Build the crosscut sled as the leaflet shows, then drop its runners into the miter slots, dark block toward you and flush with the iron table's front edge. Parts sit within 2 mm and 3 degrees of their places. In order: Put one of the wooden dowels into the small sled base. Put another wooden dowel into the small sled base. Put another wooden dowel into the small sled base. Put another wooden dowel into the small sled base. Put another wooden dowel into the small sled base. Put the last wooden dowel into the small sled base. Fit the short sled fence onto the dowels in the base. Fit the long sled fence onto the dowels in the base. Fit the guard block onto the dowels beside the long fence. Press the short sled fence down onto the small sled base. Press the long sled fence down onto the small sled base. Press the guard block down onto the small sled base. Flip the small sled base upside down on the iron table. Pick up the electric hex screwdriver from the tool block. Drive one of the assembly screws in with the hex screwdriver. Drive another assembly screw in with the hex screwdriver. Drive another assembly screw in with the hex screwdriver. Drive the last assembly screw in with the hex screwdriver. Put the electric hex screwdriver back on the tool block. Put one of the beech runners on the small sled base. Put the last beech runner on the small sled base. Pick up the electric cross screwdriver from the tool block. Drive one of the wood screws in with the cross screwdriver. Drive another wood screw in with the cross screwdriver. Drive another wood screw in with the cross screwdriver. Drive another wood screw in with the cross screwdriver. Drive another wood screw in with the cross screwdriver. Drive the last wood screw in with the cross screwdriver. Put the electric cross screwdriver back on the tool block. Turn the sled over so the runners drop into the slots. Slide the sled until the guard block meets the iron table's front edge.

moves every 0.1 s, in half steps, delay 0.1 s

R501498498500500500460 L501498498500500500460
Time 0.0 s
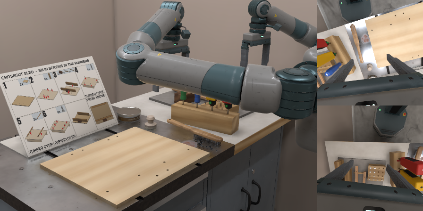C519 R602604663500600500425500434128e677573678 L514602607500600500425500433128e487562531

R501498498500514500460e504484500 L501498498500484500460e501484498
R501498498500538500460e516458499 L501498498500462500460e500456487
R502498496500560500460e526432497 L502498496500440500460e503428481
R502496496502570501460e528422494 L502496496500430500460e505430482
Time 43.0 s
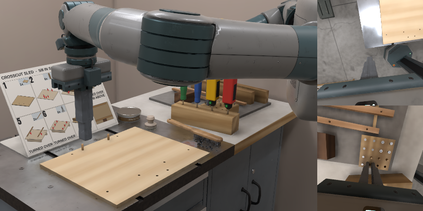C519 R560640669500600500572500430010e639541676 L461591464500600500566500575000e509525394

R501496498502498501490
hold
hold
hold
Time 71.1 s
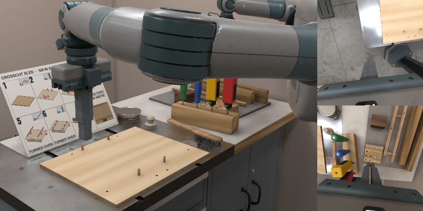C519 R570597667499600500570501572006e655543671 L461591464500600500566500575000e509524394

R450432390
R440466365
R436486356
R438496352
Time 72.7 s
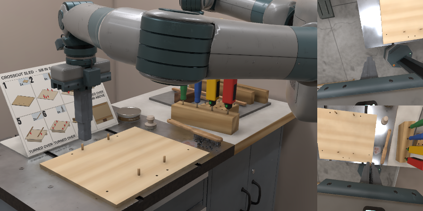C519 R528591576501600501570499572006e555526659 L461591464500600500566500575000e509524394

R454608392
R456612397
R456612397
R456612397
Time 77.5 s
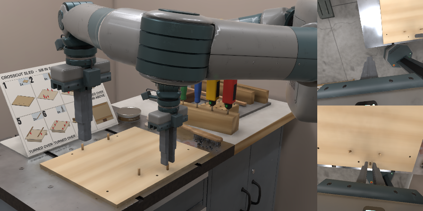C519 R511643539500600500570500572018e524561621 L461591464500600500566500575000e509524394

R522416549
R536398581
R544386603
R548382609e572420606
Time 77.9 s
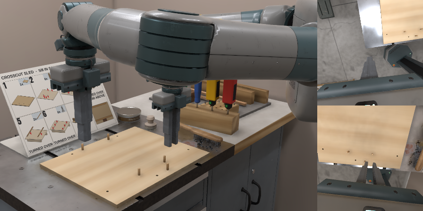C519 R514629548500600500570500572018e527552629 L461592464500600500566500575000e509524393

R547382611e581416601 Le497502505
R547382611
R548382609
R549384612
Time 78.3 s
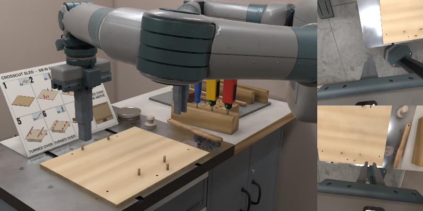C519 R522609567499600500570501572018e540538647 L461591464500600500566500575000e509524394

R552394618
R556410629e642464587
R560436640e657486584
R562460648e672504577
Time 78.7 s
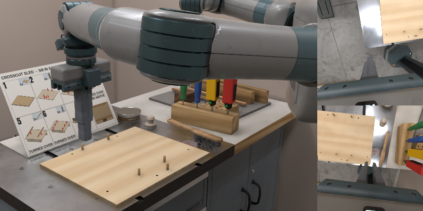C519 R530591588499600499570501572018e562528663 L461591464500600500566500575000e509524394

R565482651e676522564
R566494654e679530550
R566498654
R565500656
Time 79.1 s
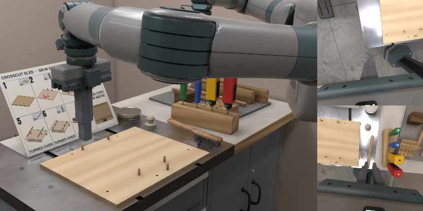C519 R541588614500600499570501572018e593530676 L461591464500600500566500575000e509524394

R565500656
R565502656
R565512651
R563532646
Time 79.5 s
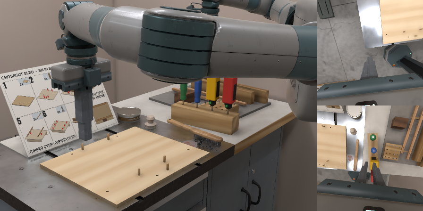C519 R551588641500600499570501572018e623537678 L461591464500600500566500575000e509524394

R557566632e602524480
R550598615e584522480
R542626595e563518482
R535636582e543510486
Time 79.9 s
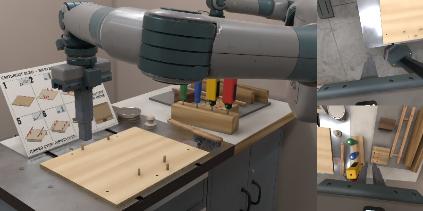C519 R560600662500600499570501572018e643541675 L461591464500600500566500575000e509524394

R528630565
R522614549
R515590528
R510566512
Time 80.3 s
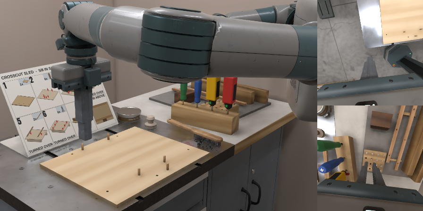C519 R565622674501600499570500572018e649542674 L461591464500600500566500575000e509524394

R504538502
hold
hold
hold
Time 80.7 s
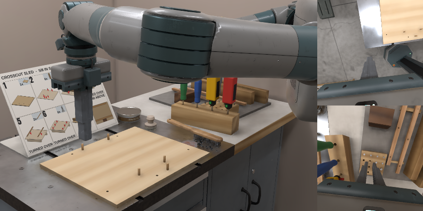C519 R565629674500600500570500572018e648542674 L461591464500600500566500575000e509524394

hold
hold
hold
R500496496
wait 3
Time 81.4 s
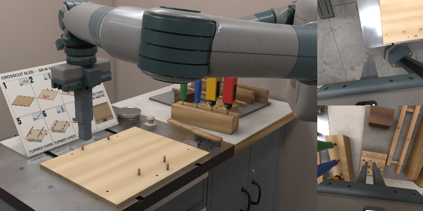C519 R565629674500600500570500572018e648542674 L461591464500600500566500575000e509524394

R502524496
R502550496
R504564497
R503558499
R501536498
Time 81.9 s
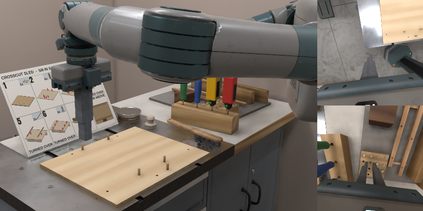C519 R565635674501600500570500572018e646541675 L461591464500600500566500575000e509524394

hold
hold
R504496497502500501492
hold
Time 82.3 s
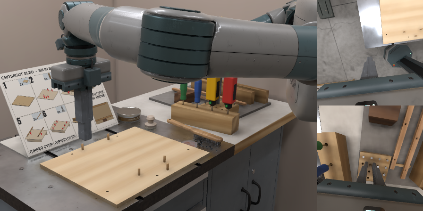C519 R565640674500600500570500572018e644541675 L461591464500600500566500575000e509524394

hold
hold
R501498498500500500490
hold
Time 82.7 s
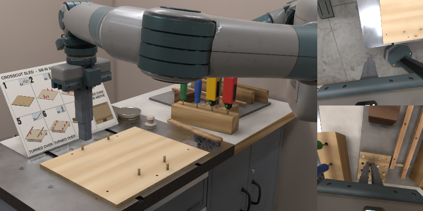C519 R565640674500600500570500572010e645541675 L461591464500600500566500575000e509524394

hold
hold
R501486498
R501472498e508504497
R501462498e511508496
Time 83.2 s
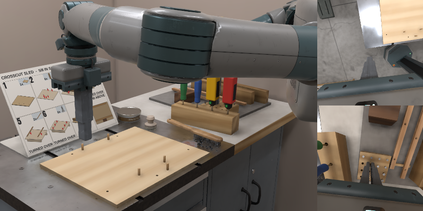C519 R565640674500600500570500572006e645541675 L461591464500600500566500575000e509524394

R501458498
R502450496
R502434496
R501402498
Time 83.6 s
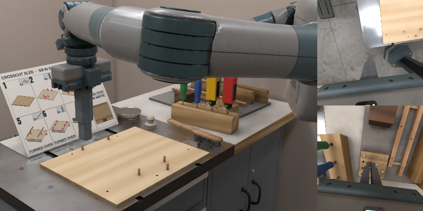C519 R565633674500600500570500572006e647542674 L461591464500600500566500575000e509524394

R501370498
R501348498
R501342494e495502502
R495348479e476504508
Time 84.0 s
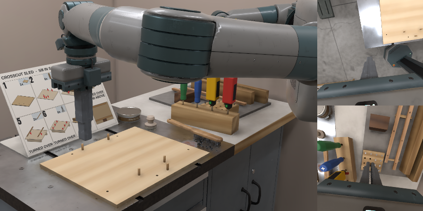C519 R565613674499600501570500572006e651541673 L461591464500600500566500575000e509524394

R486358457
R468394421
R454432387
R443468364498500499500
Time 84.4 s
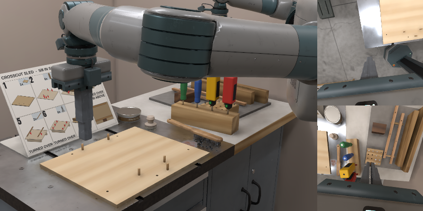C519 R563589668499600501570500572006e646541675 L461591464500600500566500575000e509524394

R440486353
R439496350
R440498349
R439500350
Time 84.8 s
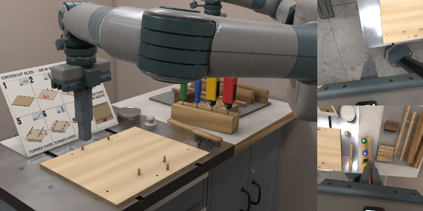C519 R552585645500600501570499572006e628537678 L461591464500600500566500575000e509524394

R439498350e342470494
R439500350e331466480
R439498350e323464465
R440498349e322466453
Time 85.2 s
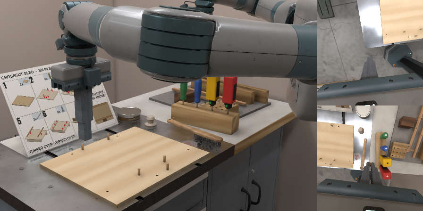C519 R542585620500600501570499572006e602532678 L461591464500600500566500575000e509523394

R440498349e321468437
R439500350e326470424
R438502352
R440514353
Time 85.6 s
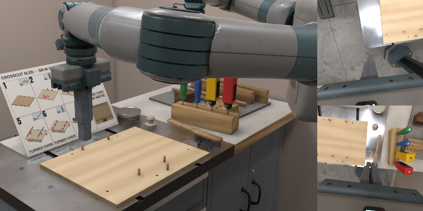C519 R531585594500600501570499572006e571526668 L461591464500600500566500575000e509524394

R442530357
R447556366
R450576376e386538398
R454596387e403550404
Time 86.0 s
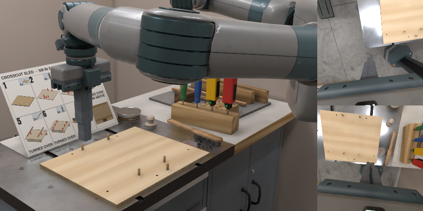C519 R520590570500600501570499572006e545525650 L461591464500600500566500575000e509523394

R456606393
R457612398
R457612398
R457612398
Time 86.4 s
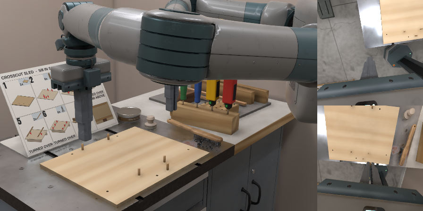C519 R512607550501600501570499572006e528535633 L461591464500600500566500575000e509524394

R458610401
R466604416
R473594437
R486576466e489550459
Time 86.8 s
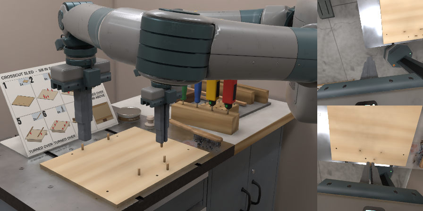C519 R505626533501600501570499572006e519548616 L461591464500600500566500575000e509524394

R494560486e497532483
R500534500e501518494
R503518504
R501502503
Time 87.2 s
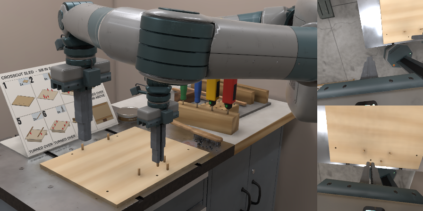C519 R503638528500600500570500572006e518555611 L461591464500600500566500575000e509524394

hold
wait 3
R503498504
hold
R503498504
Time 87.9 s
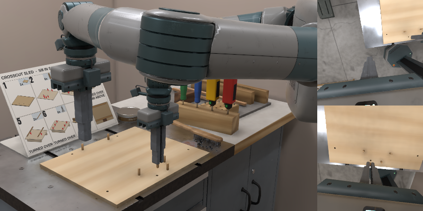C519 R503638529500600500570500572006e518555611 L461591464500600500566500575000e509524394

R503500504
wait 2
R500516504
R499530506
R499538506
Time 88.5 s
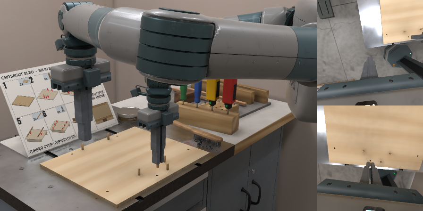C519 R503639529500600500570500572006e518556611 L461591464500600500566500575000e509524394

R500534504
R501528503
R502522501
R504518500
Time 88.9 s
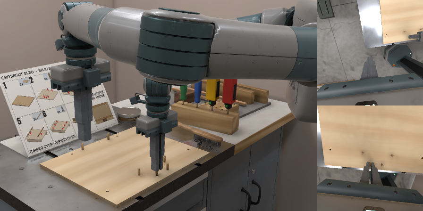C519 R502645530500600500570500572006e519560611 L461591464500600500566500575000e509524394

R501514503
R501512503
hold
hold
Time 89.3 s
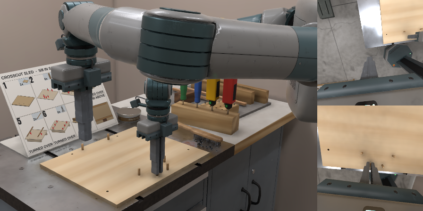C519 R502647530500600500570500572006e519561611 L461591464500600500566500575000e509524394

hold
R502500501
R502494501500500500515
R502492501500500500512
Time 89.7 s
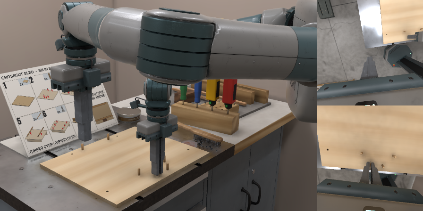C519 R502648530500600500570500572006e519562611 L461591464500600500566500575000e509524394

hold
hold
hold
R502490501
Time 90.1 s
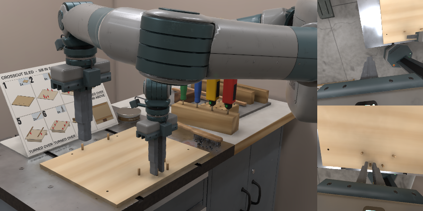C519 R502647529500600500570500572018e519561611 L461591464500600500566500575000e509524394

R502480501
R502474501
R503470504500500500528
R506458510
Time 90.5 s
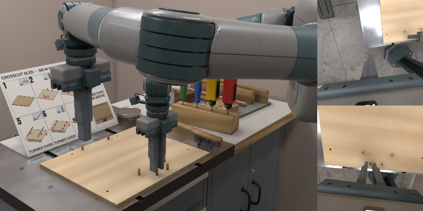C519 R502644529500600500570500572018e519560611 L461591464500600500566500575000e509524394

R509442522
R519416552
R530398582e531430581
R539384605e547420602
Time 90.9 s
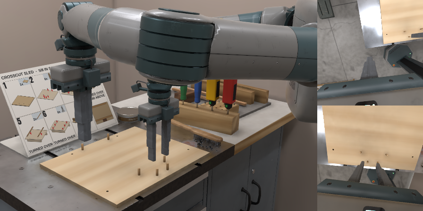C519 R504634534500600500570500572046e519554615 L461592464500600500566500575000e509524394

R542382613e558416607 Le496502504
R544382614
R542382613
R541384615
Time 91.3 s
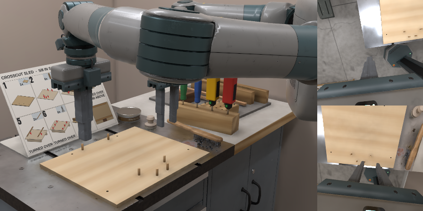C519 R510613554499600500570501572046e529540634 L461591464500600500566500575000e509523393

R544388618
R548404627
R552424638
R555454649e643488599
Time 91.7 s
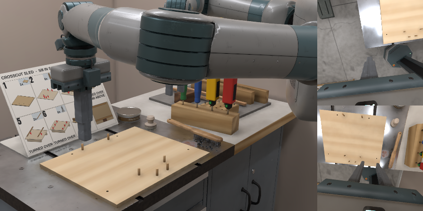C519 R517595574499600499570501572046e546529652 L461591464500600500566500575000e509524393

R556476656e656500594
R557490658
R558496657
R558500657
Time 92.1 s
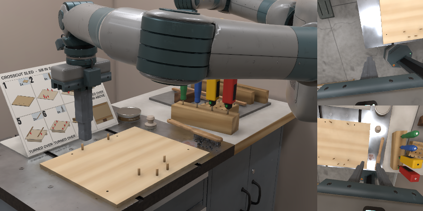C519 R527591601500600499570501572046e572528669 L461591464500600500566500575000e509524394

R555500649
R539498605
R520498553
hold
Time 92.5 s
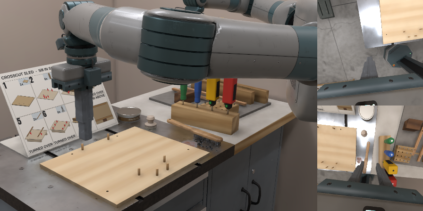C519 R535591624500600499570501572046e599533677 L461591464500600500566500575000e509524394

hold
hold
hold
hold
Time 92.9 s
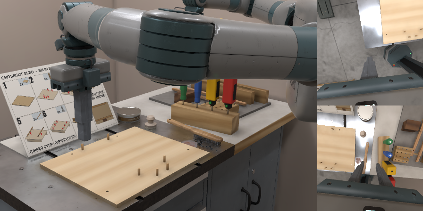C519 R534591624500600500570500572046e601534677 L461592464500600500566500575000e509524394

R505498498
hold
R502498496
R502498496
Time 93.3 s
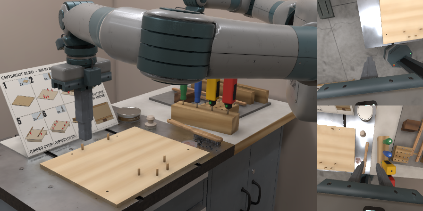C519 R535591625500600500570500572046e601534677 L461591464500600500566500575000e509524394

hold
hold
hold
R521500551
R537504604
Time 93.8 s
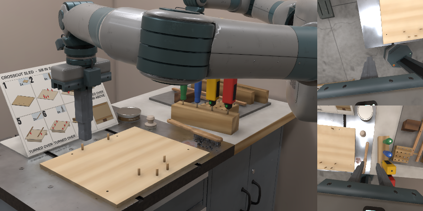C519 R535591624500600500570500572046e601534677 L461591464500600500566500575000e509524394

R553508648
R560512658
R558514657
R556516656
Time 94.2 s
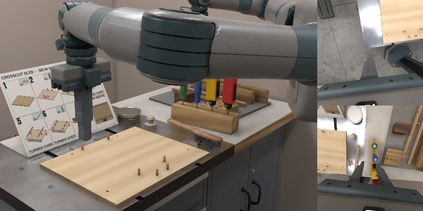C519 R542592645500600499570500572046e620537679 L461591464500600500566500575000e509524394

R552516654
R555518653e568514489 Le496502503
R554518655
R557518654
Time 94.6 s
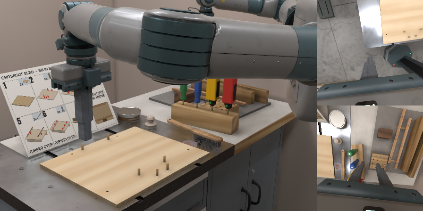C519 R551595672500600499570500572046e636539677 L461591464500600500566500575000e509524394

R556518656
R556516656
R554516655
R554516655e485500504
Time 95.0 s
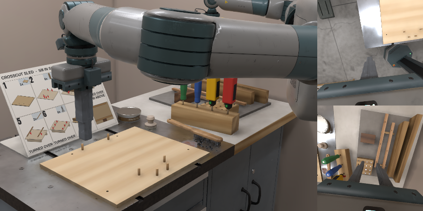C519 R561599699500600498570501572046e642540676 L461591464500600500566500575000e509524394

R552516654e470500507
R551518651e457500510
R547522633
R537530608
